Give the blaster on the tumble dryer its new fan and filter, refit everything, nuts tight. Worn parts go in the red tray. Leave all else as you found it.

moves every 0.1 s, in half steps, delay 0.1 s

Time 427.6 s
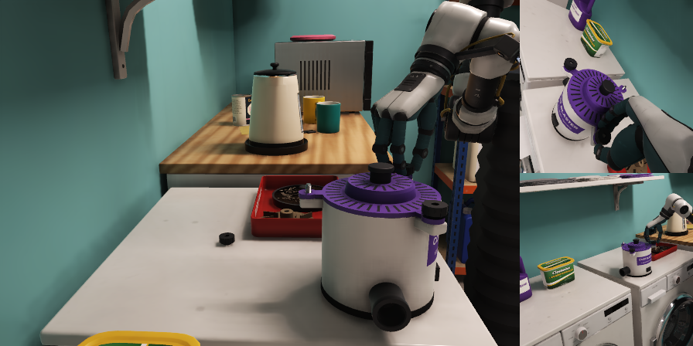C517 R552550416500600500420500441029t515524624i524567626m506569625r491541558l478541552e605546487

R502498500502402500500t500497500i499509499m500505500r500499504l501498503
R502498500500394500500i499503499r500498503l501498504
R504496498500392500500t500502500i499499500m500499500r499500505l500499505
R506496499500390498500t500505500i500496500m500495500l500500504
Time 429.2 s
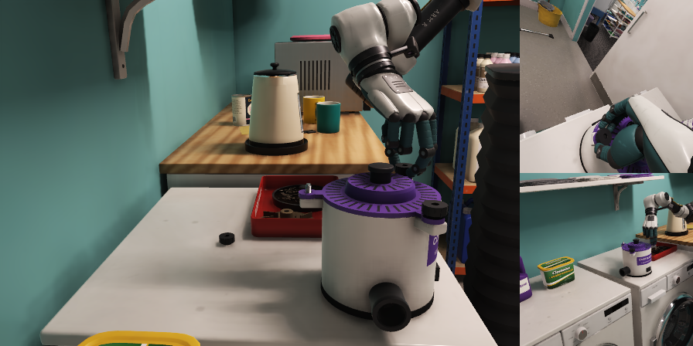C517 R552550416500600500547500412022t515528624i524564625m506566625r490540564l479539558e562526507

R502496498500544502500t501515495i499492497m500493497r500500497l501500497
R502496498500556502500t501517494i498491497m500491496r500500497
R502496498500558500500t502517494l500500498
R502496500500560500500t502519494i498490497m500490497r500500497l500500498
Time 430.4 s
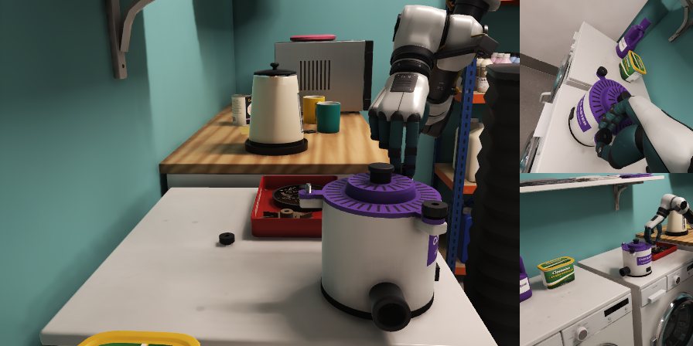C517 R553550415500600500443500418020t514530624i524563625m506566625r490541557l478541552e594544496

R502496502502532502500t505526490i498487495m499486494
R500496502500522502500r499501499
R500496502500520502500
R500496502500520502500t507525490i497488496
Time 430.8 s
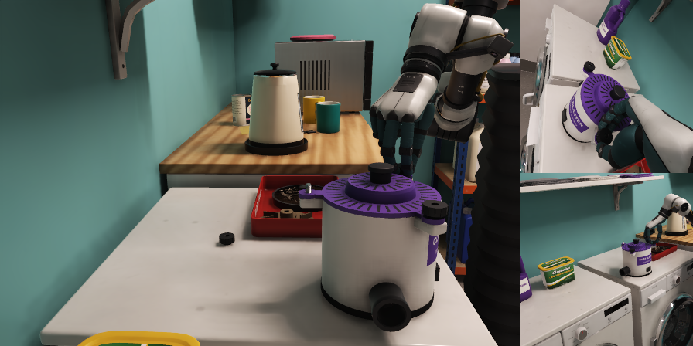C517 R553550415500600500429500430019t513530624i524562625m506566625r490542556l478542551e601546491

R500496502500520500500
R500496502500520500500
R500496502502520500500
R502496500500494500500
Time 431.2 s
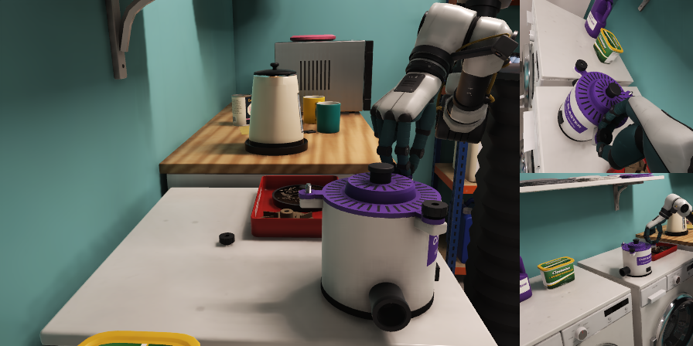C517 R553550415500600500420500439019t513530623i524562625m506566625r490542556l478542551e605546487

hold
R502496502
hold
hold
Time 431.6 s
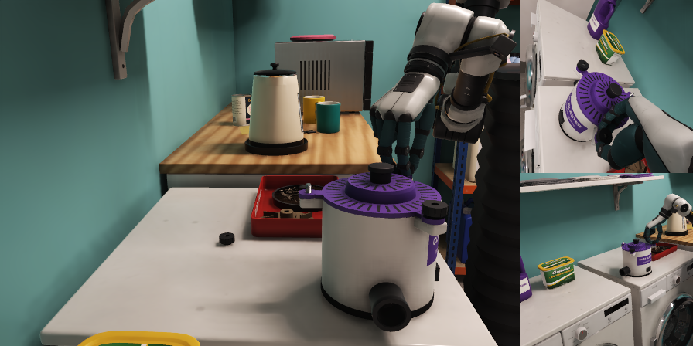C517 R553550415500600500424500435019t514530623i523563625m505566625r490542556l478542551e604546489

R502496500502500502500t503513496i499493498m500493497
Rt501500500i500500501m500499500
Rt500498500i500502500m500502500
Rt500497500i500504500m500504500
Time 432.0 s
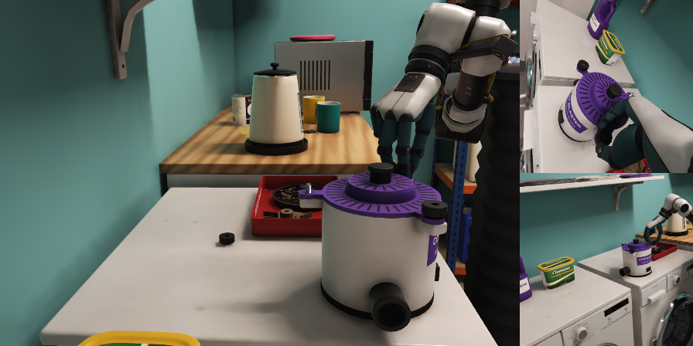C517 R553550415499600500424500435023t514528624i524564626m505567625r490542556l478542551e604546488

Rt501491500i500510499m500509500r500499502l500499501
Rt501491500i500511499r500498506l501497503
Rt501494500i500507500m501503500r500500505l500499504
Rr500500503l501499503
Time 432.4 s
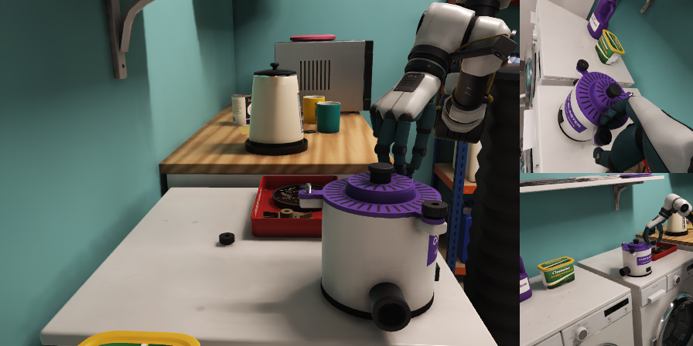C517 R552550415499600500424500435041t515519624i524575625m506575625r490541560l478540554e604546488

Rt500500501i500500501r500500502l501499505
Ri500499500r500500502
R504496500r500500502l500500504
R504490500r500500502l500500502
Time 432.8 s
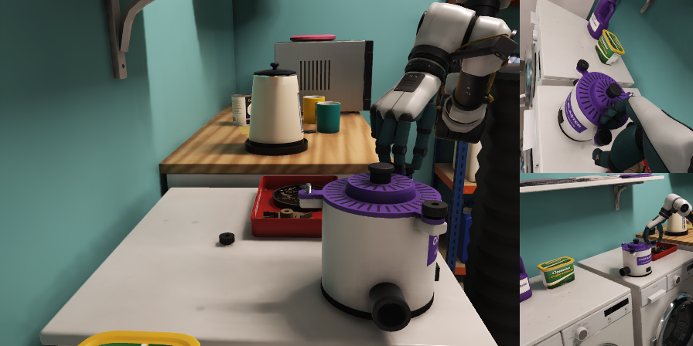C517 R553550415499600500424500435040t515519625i524574625m506574625r490541563l479539558e604546488

R504482500r500500502
R502472500
R498466500r500499501
R483466506r500499501
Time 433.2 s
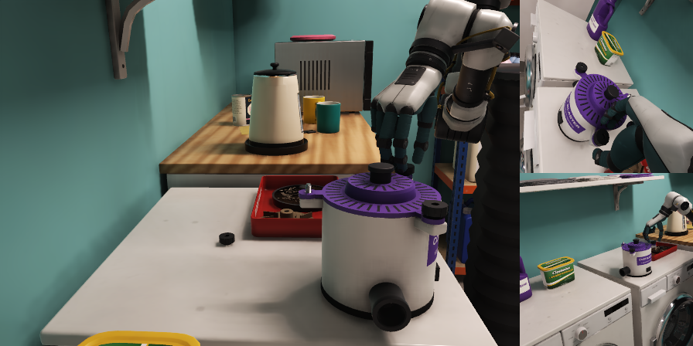C517 R553546415499600500424500435040t515519625i524574625m506574625r490541565l478539560e603545486

R464470515
R435482526
R412492534
R400506538
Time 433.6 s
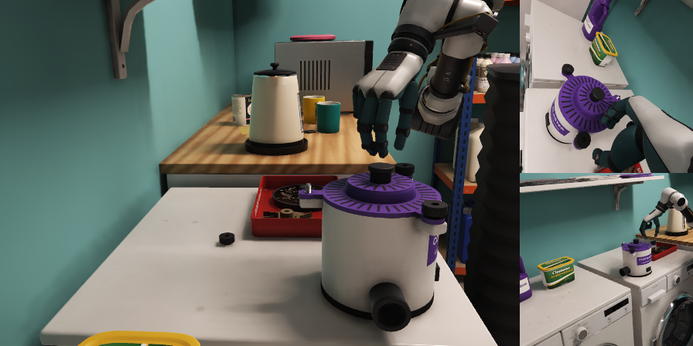C517 R541543419499600501424500435040t515519625i524574625m506574625r490540566l478539560e585541495

R396512538500494500500
R402518535500484500500
R413520530498472500500
R429520523498464500500
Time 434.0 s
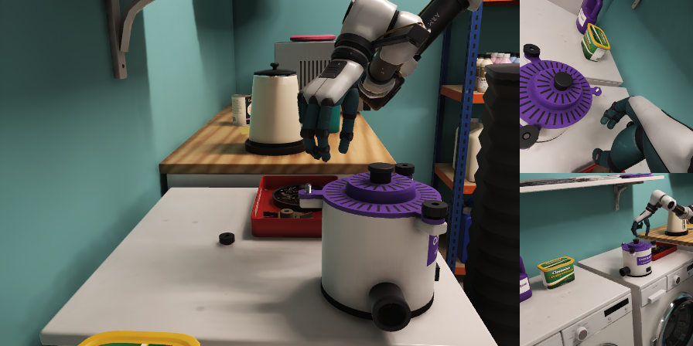C517 R522546426500600501431500428040t515519625i524574625m507574625r490540566l478539560e560523518

R438518520498460500500
R442518518500458500500
R440520518500460502500
R428528521498466502500
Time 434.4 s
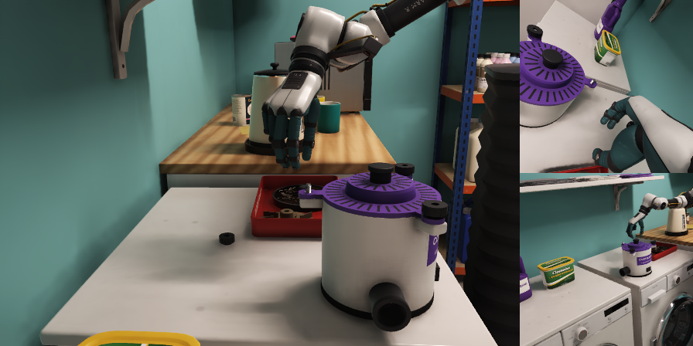C517 R510550431500600501452501412040t515519625i524574625m507574625r490540566l478539560e550504527

R413538526498472502500
R403546527
R405554527500492500500
R417560522
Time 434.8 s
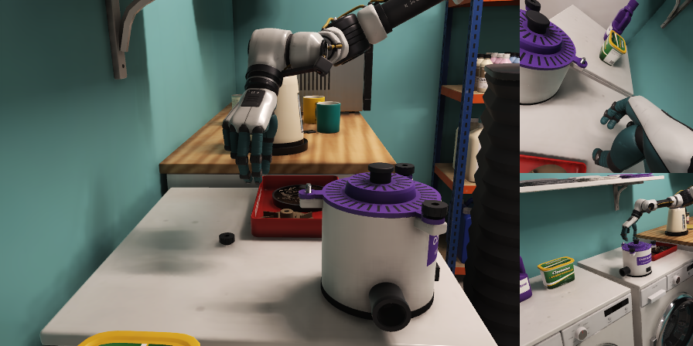C517 R492559436500600500464500407040t515519625i524574625m507574625r490540566l478539560e549506522

R432562517
R457558510
R477548506
R494538503
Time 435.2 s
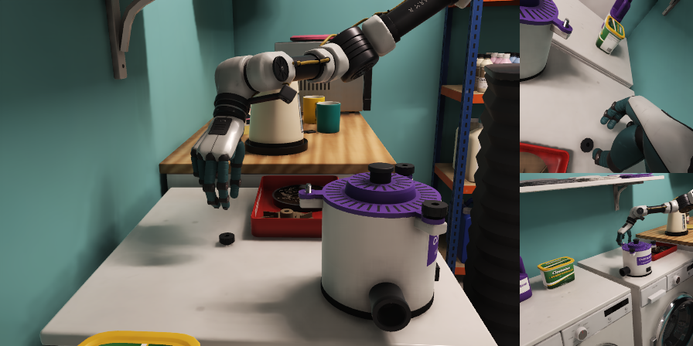C517 R482571438500600500464500407040t515519625i524574625m507574625r490540566l478539560e551513511

R500528502
R504516500
R504504500
hold
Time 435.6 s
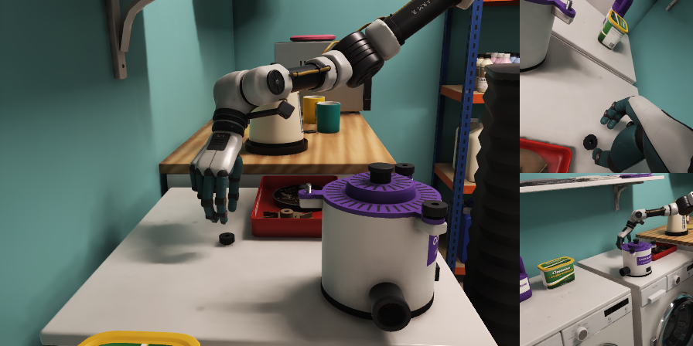C517 R481575438500600500464500407040t515519625i524574625m507574625r490540566l478539560e552515508

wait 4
R502494500
hold
hold
hold
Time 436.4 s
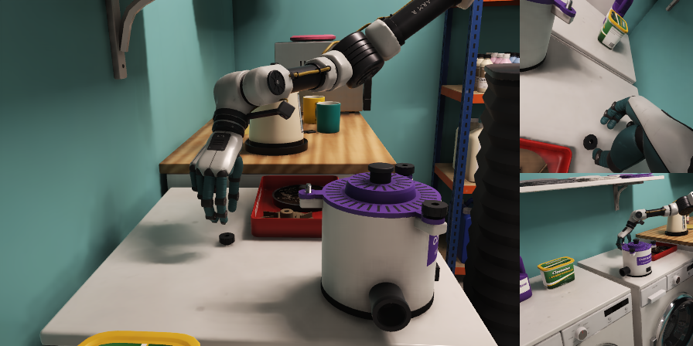C517 R481575438499600500464500407040t515519625i524574625m507574625r490540566l478539560e552515509

R504512502
R504530504
R504544502
R502544500
R502538500
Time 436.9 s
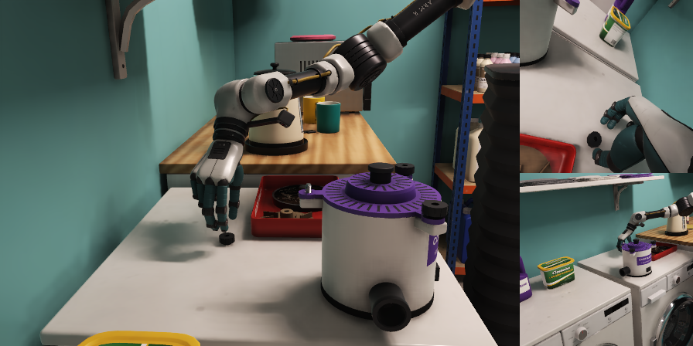C517 R481582439500600500464500407040t515519625i524574625m507574625r490540566l478539560e554517505

R504528500t500506500i500496500m500495500
R504512500
Rt500506500i500496500m500495500
Rt500505500i500496500m500495500
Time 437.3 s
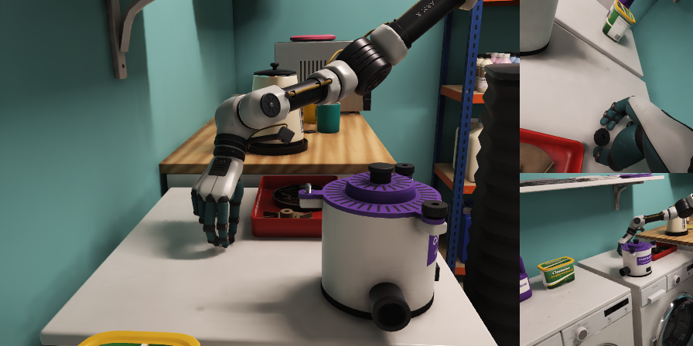C517 R481587439500600500464500407031t515524625i524571625m506570625r490540566l478539560e555518502

Rt500505500i500496500m500495500
Rt500505500i500496500m500495500
Rt500500499i500496500m499500500
Rt500500499i500495500
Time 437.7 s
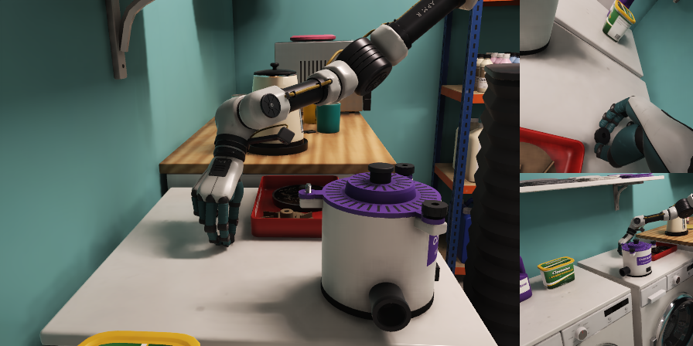C517 R481587439499600500464500407023t515528625i524566625m506566626r490540566l478539560e555518502

Rt500506499i500499500m500497499
Rt501513497i499498499m500495498r500500498l501501498
Rt501512498r500500497
Rt501511497i499496498m500495498l501501497
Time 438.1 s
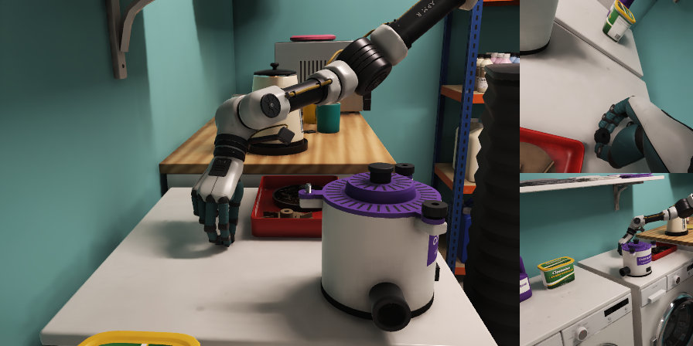C517 R481587439499600500464500407021t515529624i524566625m506566625r490540565l479539558e555518502

Ri499495498m500494498r500500497
Rt501511497r500500497l500500498
R504488500l500500498
R504474500m500493498r500500497l500500498
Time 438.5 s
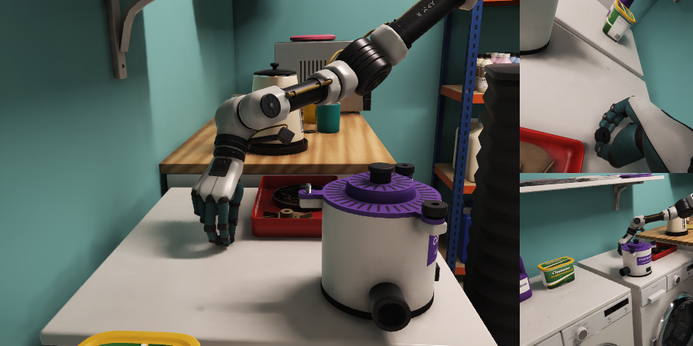C517 R481587439499600500464500407021t515530624i524566625m506566625r490540561l479540556e555518502

R506450499t501512497i499494499l500501498
R511424493r500501497l500501498
R520402484l500501498
R529392471t501513497r500501498l500501498
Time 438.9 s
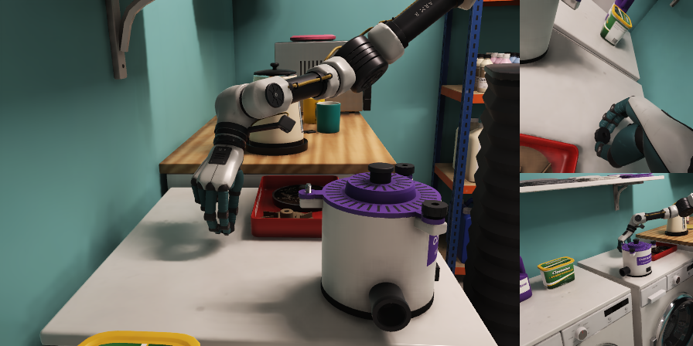C517 R482577438499600500464500407021t515530624i523566625m506565625r490541558l478541553e553515509

R540392458t501514496r500501499
R549398447t501515496i499493498m500492497
R556406439r500501499
R561412434r500501499
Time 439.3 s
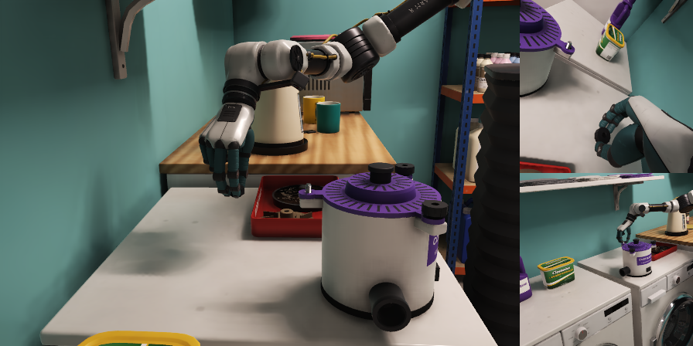C517 R489558430499600500464500407021t515530624i523566625m506565625r490542557l478542551e551512512

R563418430500494498500
R564424426500488498500
R564428422500484500500
R564432422500486500500
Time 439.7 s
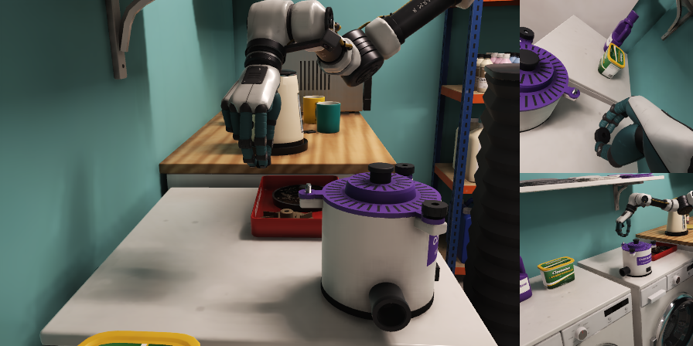C517 R501543416500600500468500405021t515530625i523566625m506565625r490542556l478542551e553515500

R562440426
R555452433500496500500
R543474448
R530498465
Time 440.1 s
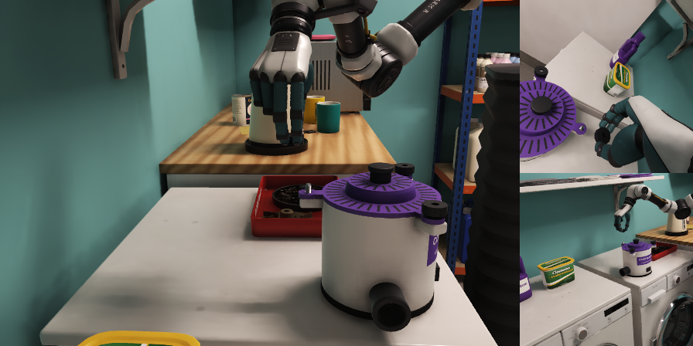C517 R511533402499600500473500404021t515530625i523566625m506565625r490542556l478542551e559518483

R516518481
R507526493
R504522500
R502512502
